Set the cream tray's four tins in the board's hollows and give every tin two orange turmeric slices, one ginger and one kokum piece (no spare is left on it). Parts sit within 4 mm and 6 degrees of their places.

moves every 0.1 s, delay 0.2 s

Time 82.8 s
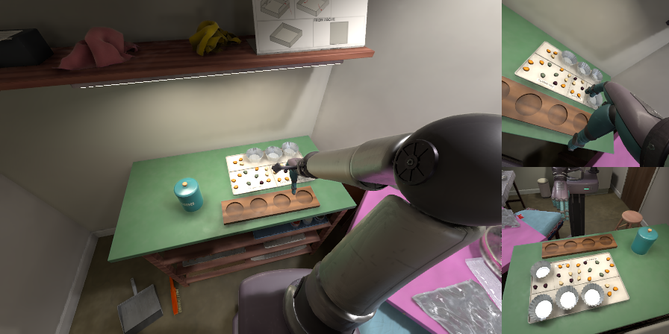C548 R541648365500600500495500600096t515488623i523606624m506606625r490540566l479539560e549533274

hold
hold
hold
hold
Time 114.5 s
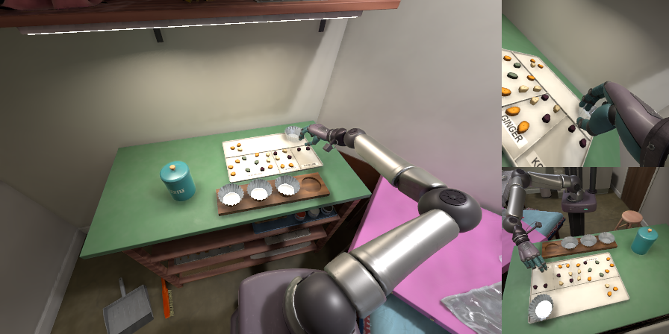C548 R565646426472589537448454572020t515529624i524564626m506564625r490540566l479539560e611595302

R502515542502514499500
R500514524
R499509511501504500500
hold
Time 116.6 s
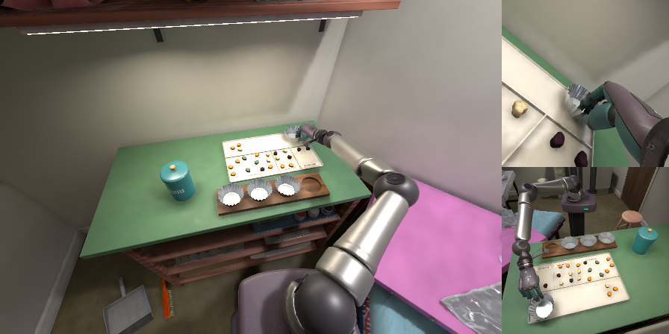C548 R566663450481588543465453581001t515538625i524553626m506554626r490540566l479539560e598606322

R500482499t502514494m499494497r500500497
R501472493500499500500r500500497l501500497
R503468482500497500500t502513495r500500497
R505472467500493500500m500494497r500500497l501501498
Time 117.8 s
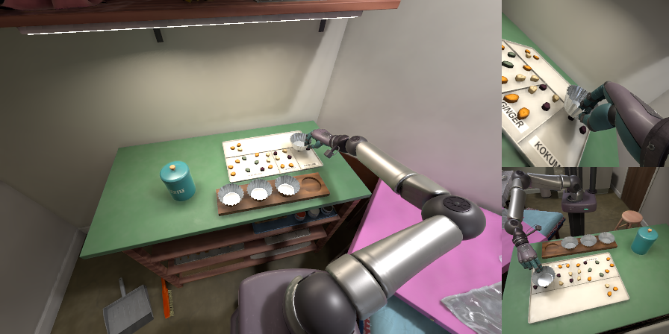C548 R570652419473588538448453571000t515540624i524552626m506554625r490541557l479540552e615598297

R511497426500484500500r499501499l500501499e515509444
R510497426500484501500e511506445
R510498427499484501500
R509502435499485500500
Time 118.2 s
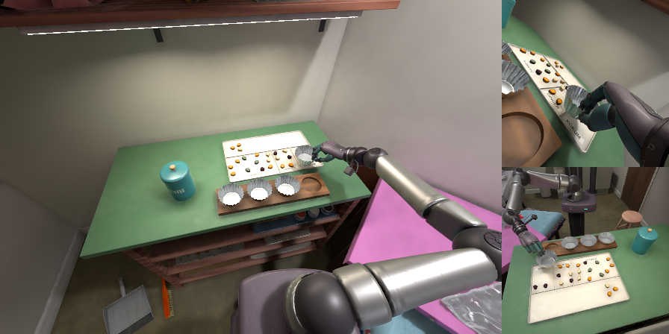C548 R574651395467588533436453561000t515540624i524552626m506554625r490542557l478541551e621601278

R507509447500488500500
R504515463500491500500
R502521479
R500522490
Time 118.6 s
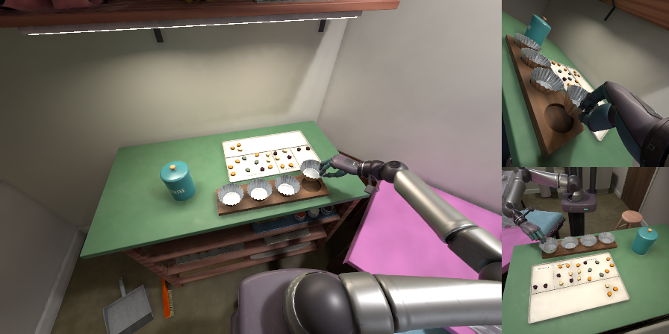C548 R577651374462588527427453550000t515540624i524552626m506554625r490542556l478542551e624602263

R500520496
R499516499
R499512500
R499509500
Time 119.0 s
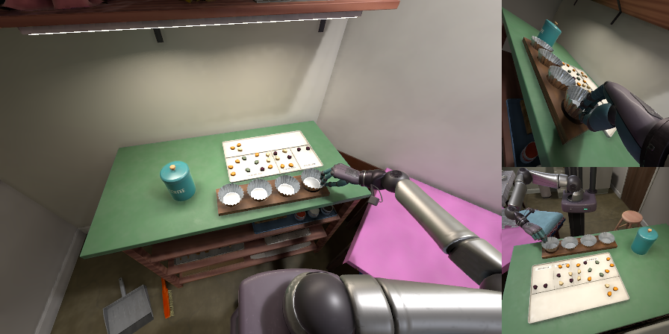C548 R578658369460588525425453547000t515540624i524552626m506554625r490542556l478542551e624606260

R499506499
R499504499t501506498i499496499m500497499
Rt499500500i500499500m500499500
Rt500498500i500502500m500502500
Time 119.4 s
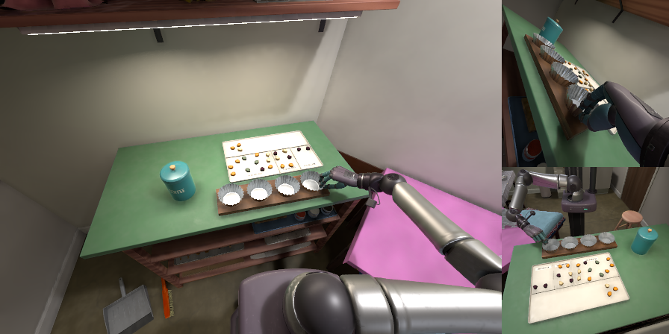C548 R578661369460588525425453547000t515540624i524552626m506554625r490542556l478542551e624608261

Rt500496500i500504500m500504500
Rt501494500i500511501m500507500r500499502l500499501
Ri500509499r501497503l501497503
Ri500505499r500499506l501498505
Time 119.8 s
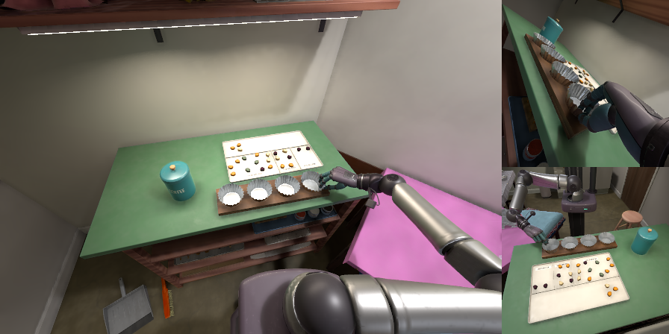C548 R578662369460588525425453547003t514537624i524554626m506556625r490542556l478542551e624609261

Ri500500499r500500504
Rr500499503l500500502
Rr500500502l500500502
Rr500500502
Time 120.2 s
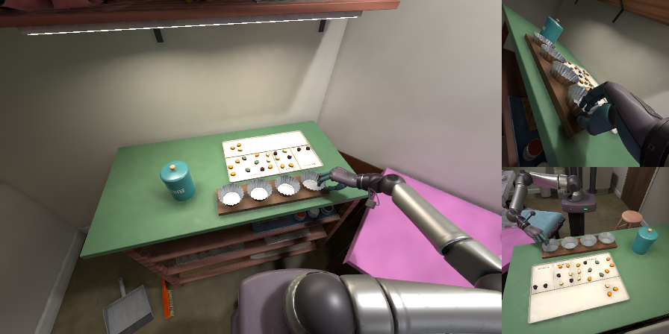C548 R578662369460588525425453547015t515532624i524563625m507562625r490540561l479539555e624609261

Rr500500502
Rr500500502l501500502
Rr500500502
hold
Rl500500501
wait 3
R501491498
R504482496
R506474495
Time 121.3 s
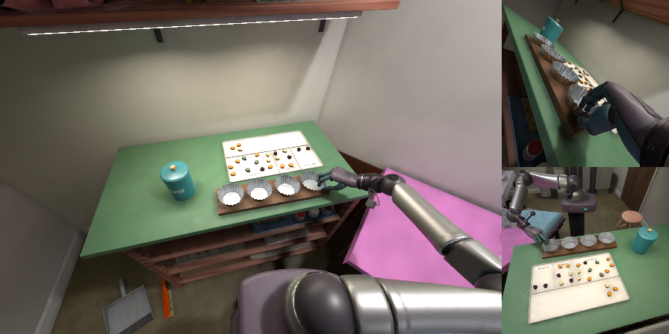C548 R578662369460588525425453547015t515532624i524562625m507562625r490540566l479539560e624609261

R506470494499500499500
R504466496498500498500
R501464498498500496500
R500466499497500496500
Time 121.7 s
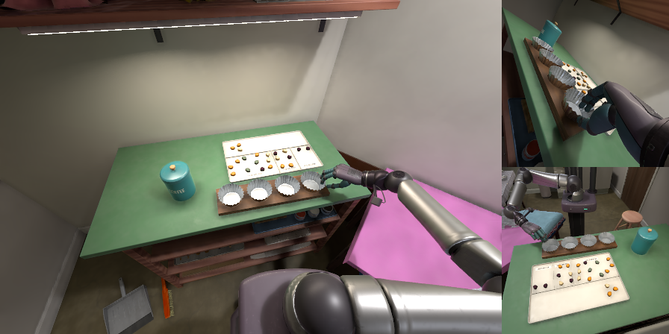C548 R579656368461588525425453547015t515532624i524562625m507562625r490540566l479539560e624605259

R499470499498500496500
R499479499498500497500
hold
hold
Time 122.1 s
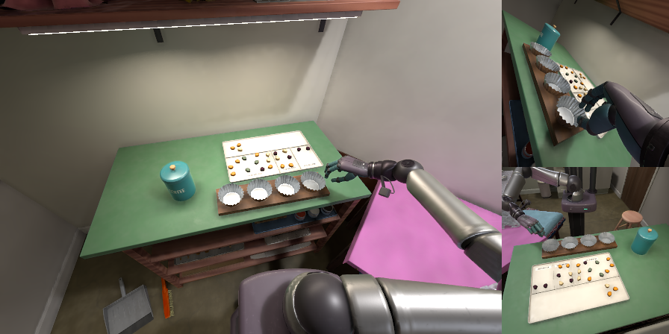C548 R580646367464590523423457548015t515532624i524562625m507562625r490540566l479539560e622595259

hold
hold
hold
Rt500495501i500507502m499497498
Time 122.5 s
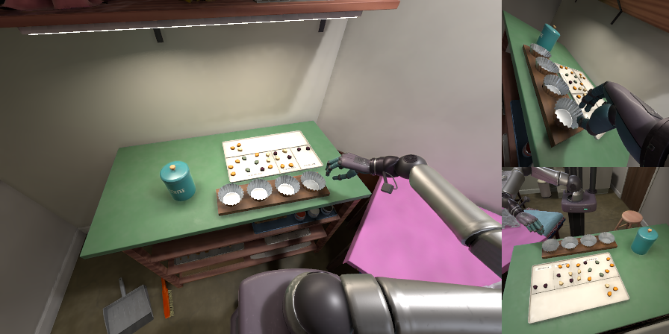C548 R580642367466591521423459549015t515532624i524562625m507562625r490540566l479539560e621593259

Rt499482503i498521503m499486486
Rt499468501i497533501m499480467
Rt500464498i494533497m500489460
Rt501474496i495523495m501498469
Ri495511497m501501484
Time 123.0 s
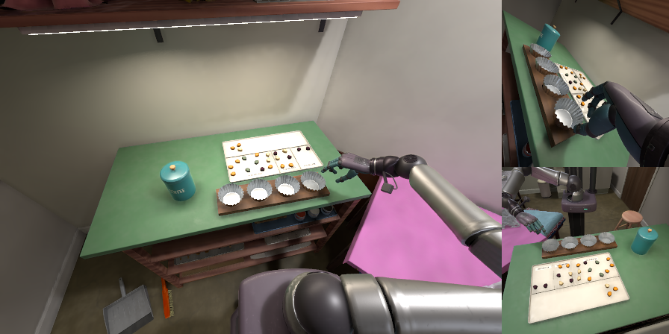C548 R580642367466591522423459549044t514508626i522590628m505543599r490540566l479539560e621593259

Rm500499493
Rm500499497
hold
hold
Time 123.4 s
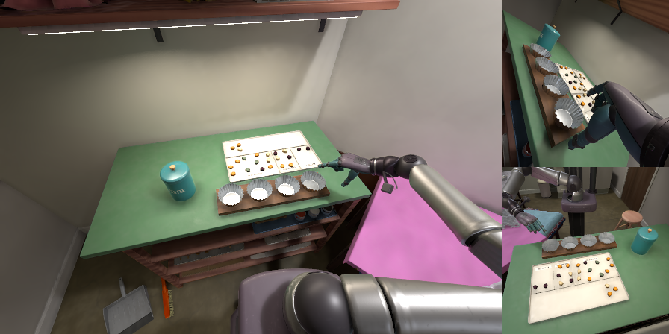C548 R580642367466591522423459549071t515488623i516606624m506543575r490540566l479539560e621593259

hold
R489501506499501498500t500504501i500495501
R478503513498502496500t500518502i500483502
R462506523496504494500i500484501
R451508530494506492500t500513500i500487500
R442509535493508490500t500510500i500488500
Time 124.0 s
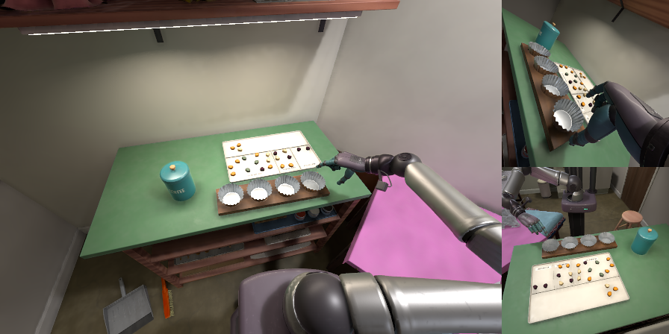C548 R576643370468592521422462550054t515499625i516594626m506543574r490540566l479539560e621591261

R438510538493509489500t500513500i500487500
R436510539493510489500t500513500i500488500
R435510540492510489500t500510500
R435510541492510489500t500507500i500495500
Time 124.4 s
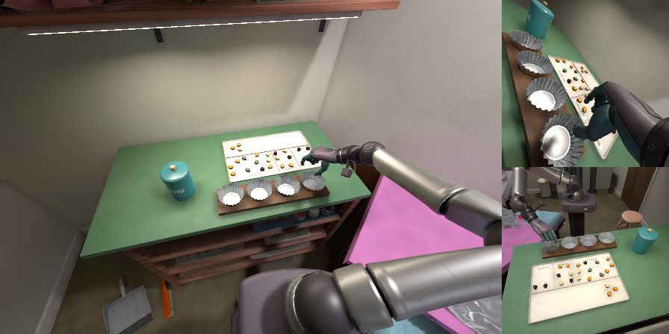C548 R562646379478596516423473558034t515512625i516579625m506543574r490540566l479539560e615580275

R436511541492510490500t500502500i499496500
R439512539492510490500i499499500
R445515535493510491500t500505499i500494499m500500499r500501499l500500499
R458518526495507493500t500501500i500499500m500501500r500501500l501500500
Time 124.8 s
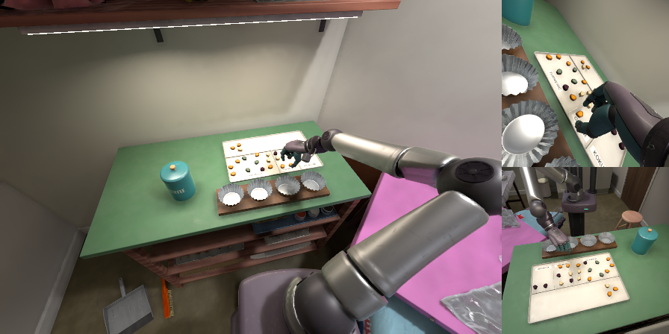C548 R539651394492599506428490569019t515522625i515571625m506543574r490540566l479539560e598566297

R472519517497505496500t500504499i500496499
R486515508t500499500i500501500m500500501r500500501l500500501
R494508503
hold
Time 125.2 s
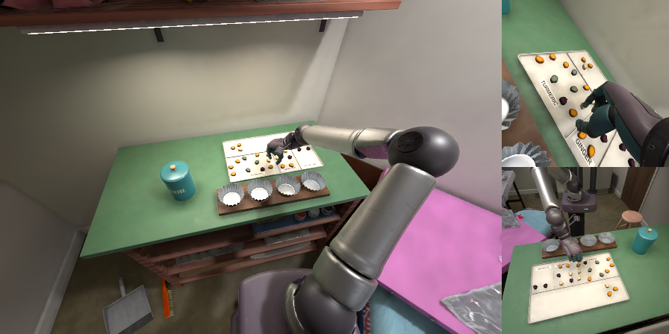C548 R527656401499600500433499574016t515525624i515568625m506544574r490541566l479539559e580561312

hold
hold
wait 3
R501500499
hold
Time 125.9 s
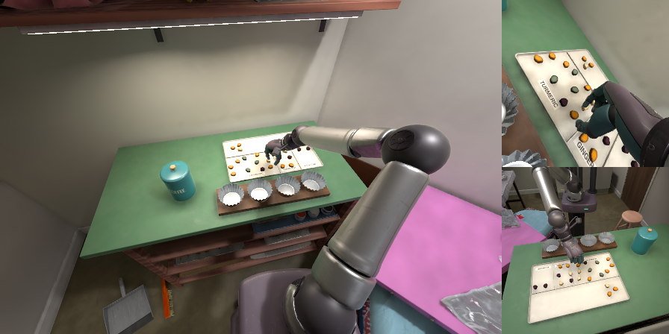C548 R525658402500600500434500575017t515524624i515569625m506543575r490540566l479539560e578562314

hold
R501499499
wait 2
R498508501
R497516502
R496522503
R497522503
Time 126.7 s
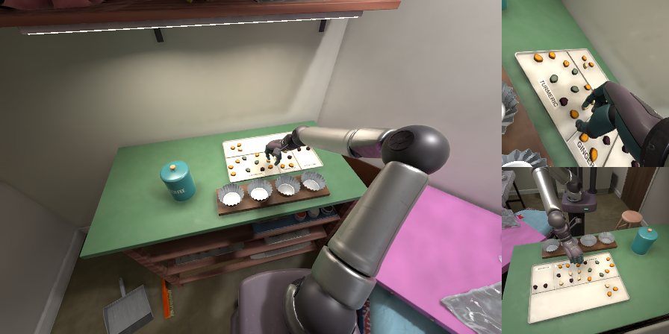C548 R525660403500600500434500575017t515524624i515569625m506543575r490540566l479539560e578562315

R498518502
R499514500
hold
R500504499
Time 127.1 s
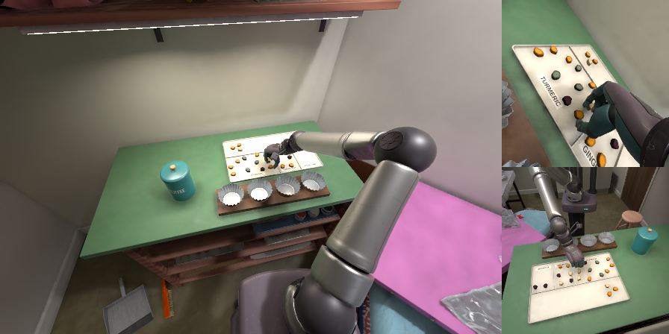C548 R524666404500600500434500575017t515524624i515569625m506543575r490540566l479539560e578566318

hold
R500500499
hold
hold
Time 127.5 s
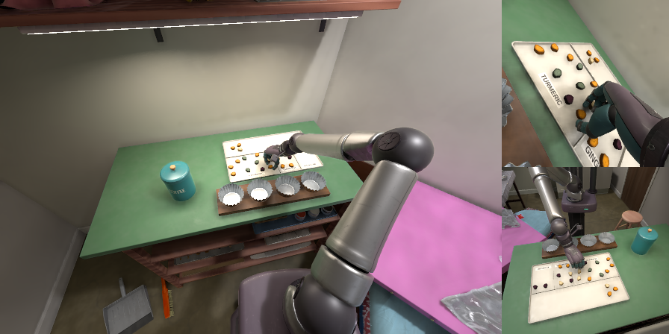C548 R524668404500600500434500575017t515524624i515569625m506543575r490540566l479539560e578567319

hold
R500500499
R500501499
R500502499
R500503499
R500503499
R500503499
R500499499
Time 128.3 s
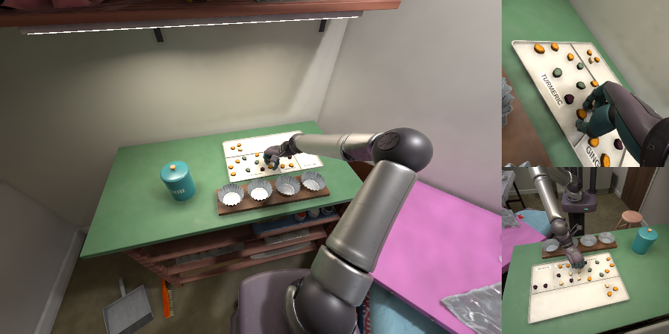C548 R524669404500600500434500575017t515524624i515569625m506543575r490540566l479539560e578567320

hold
Ri499501501
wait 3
Rt500504500i500494500
R501501499
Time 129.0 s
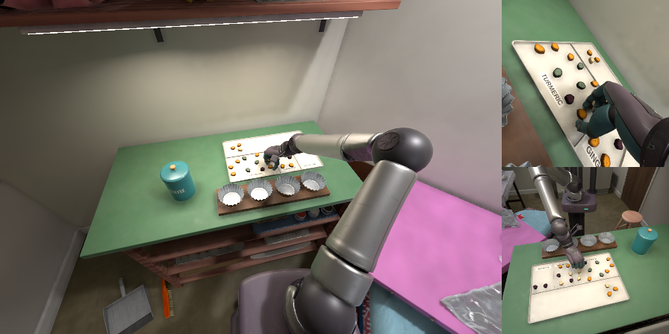C548 R524669404500600500434500575017t515524624i515569626m506543574r490540566l479539560e578567320

Rt500504500i501493499
Rt500504500i501491499
Rt500504500
Rt500504500
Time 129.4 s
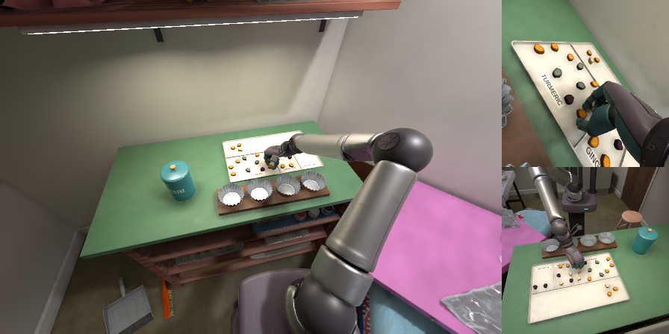C548 R524669404500600500434499575011t515528624i515565626m506543574r490540566l479539560e578567320

Rt500501500l500500499
R501501499499500499500t500504498i501492497m500500497r500500497l500500498
Rl501500497
Rt500507499i501491498m500500497r500500497
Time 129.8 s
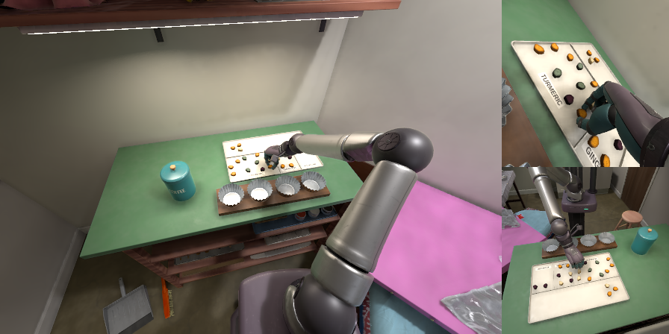C548 R524669404499600501434499575008t515530625i515563626m506543574r490540566l478539560e578567320

Ri501493499m500500497r500500497l501501497
R500494498t501507499m500500497r500500497
R500483498m500500497l500500498
R498470496m500500497r500501498l500501498
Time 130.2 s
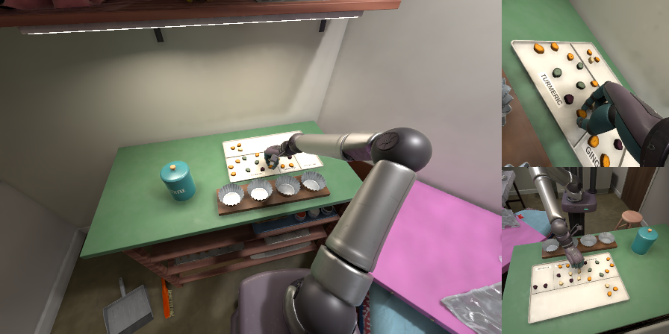C548 R524669404500600500434500575007t515530624i515560626m506544571r490540563l479539557e578567320

R494458492501499500500
R485458482500497500500
R472465469500495500500
R460475457500492500500
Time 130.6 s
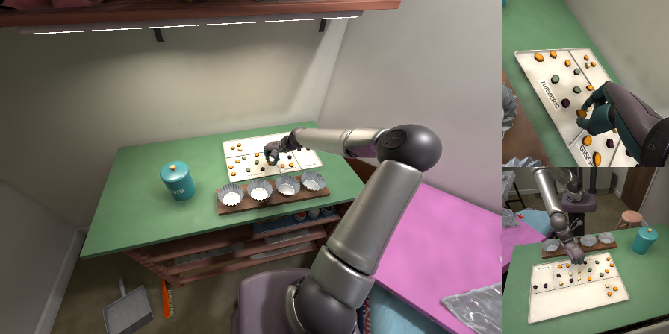C548 R524661403500600500434500575006t515530624i516560626m506544567r491541560l479541554e577563316

R453484448500491500500
R449490444500490500500
R448493442500489500500
R447494441500489500500
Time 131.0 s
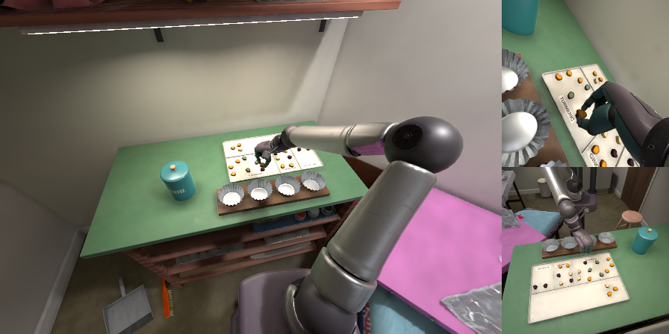C548 R511651389500600500428500569006t515531624i516560626m506544567r491541560l479541554e573554309

R447494441499489500500
R448495441499489500500
R450497443499490500500
R456504450500491500500
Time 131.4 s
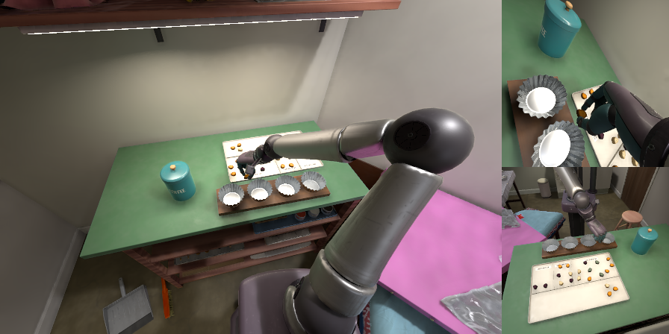C548 R496650373501600501421500561006t515531624i516560626m506544567r491541560l479541554e566547303

R466514460500493500500
R477523473500495501500
R488528485
R496529493
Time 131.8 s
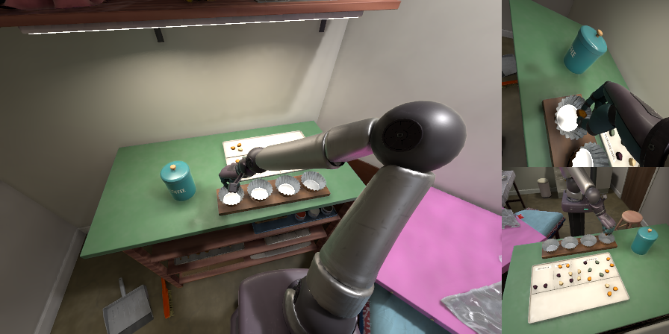C548 R480652355501600500415501552006t515531624i516560626m506544567r491541560l479541554e558542301

R499528497
R501524499
R501520499
R501515499
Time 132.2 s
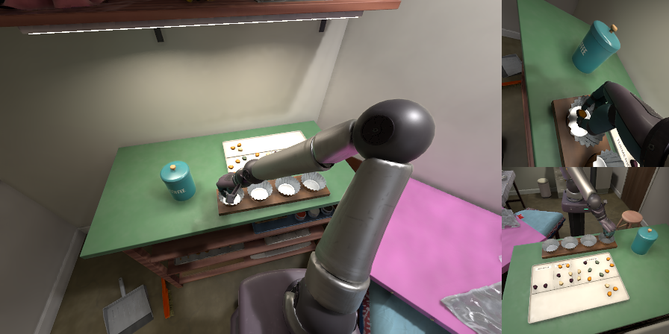C548 R478660353500600500414500550006t515531624i516560626m506544567r491541560l479541554e554545306

R501511499
Rt500503499i500497499
Rt499500500i500499500
R500501499t500498500i500502500
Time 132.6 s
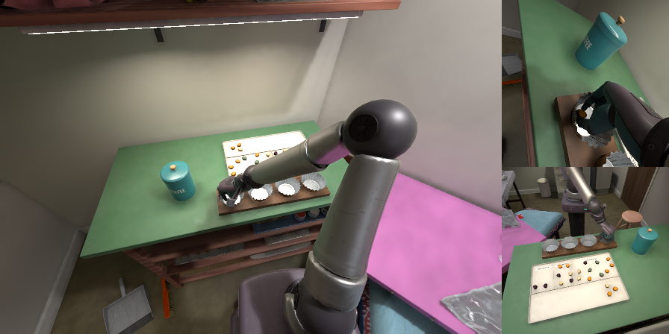C548 R478666353500600500414500550006t515530624i516560626m506544567r491541560l479541554e552547310

Rt500496500i499504500
Rt501495500i500508500m500500502r500500502l500499501
Ri499508500r500499503l500500502
Rt500498500i499508500m500500502r500498503l500500503
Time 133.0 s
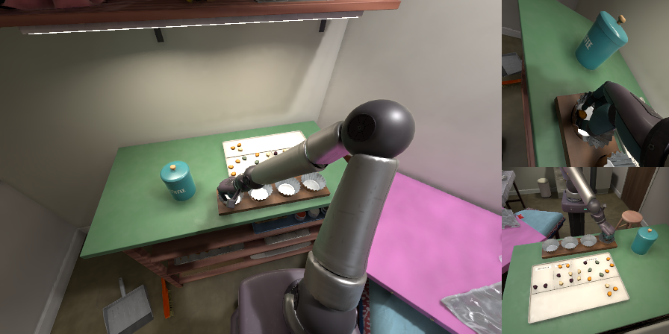C548 R478667353500600500414500550010t515527625i515562626m506544567r491541560l479541554e552548311

R501500499t500499500m500500502r500499503l500500503
Rm500500502
Rt500498500i500504500m500500502r500500502l500500502
Ri500503500m500500502
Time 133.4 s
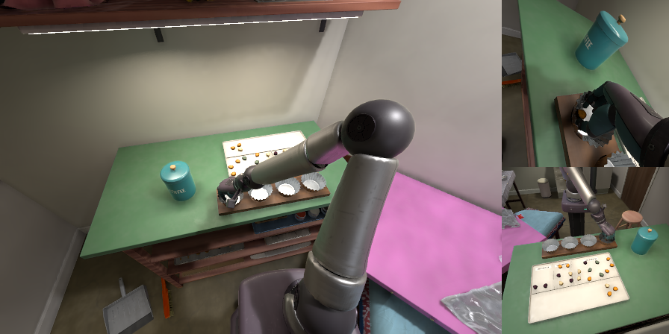C548 R478667353500600500414500550014t515526624i515567625m506544570r491540564l479540557e552548311

Rt500502500i500499500m500500503r499501501l500499502
Rt501506499i501494499m499500500r499501499l500499499
Rm500500497r500500497l500500498
Rr500500497
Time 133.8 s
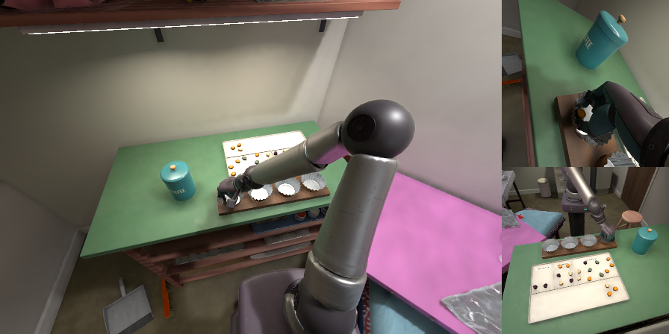C548 R478667353500600500414500550013t515527624i515568625m507543573r490540565l478540559e552548311

R501497499t500501500i500499500m500500497r500500497l501501498
R501487499r500501498l501500498
R501475500l500500499
R501462503500501500500m500500501r500500501l500500501
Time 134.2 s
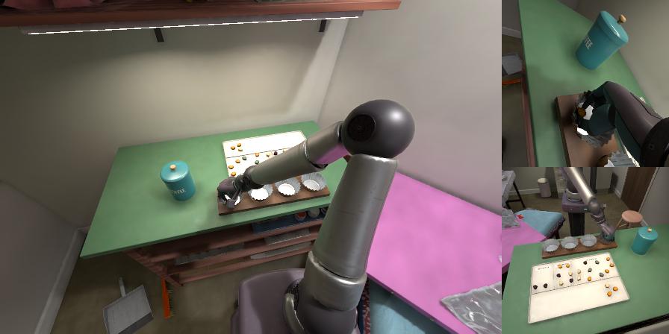C548 R478666353500600500414500550008t516530624i516564625m506544569r490540562l479540556e552548311

R502457509500503500500t500499500i500501500
R503462523500508500500t500498500i500502500l500500501
R504473539500514500500
R505487556500520500500t500497500m500500501r500500501l500500501
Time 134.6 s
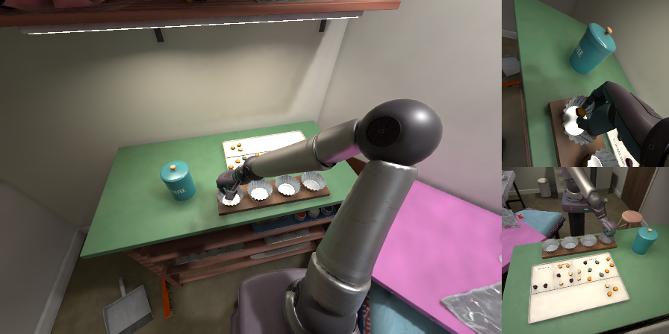C548 R478655355500600500415500552009t516530624i516565625m506543569r490540562l478540557e555544305

R505498567500523500500t500497500i500502500m500500502r500500502
R506507571500524500500t500497501i499503501m500500502r500500502l501499502
R506512567501523500500t500497501m500500502r500500502
R506518553501518500500m500500502r500500502
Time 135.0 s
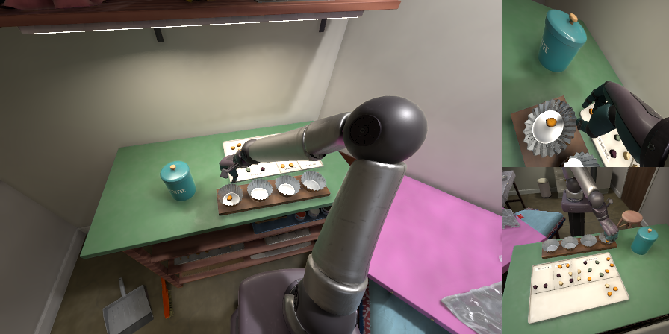C548 R479651373500600499428501569014t515526624i516567625m506543571r490540564l478540558e549543304

R504520536501513499500m500500502l500500501
R503516520m500500502
hold
hold
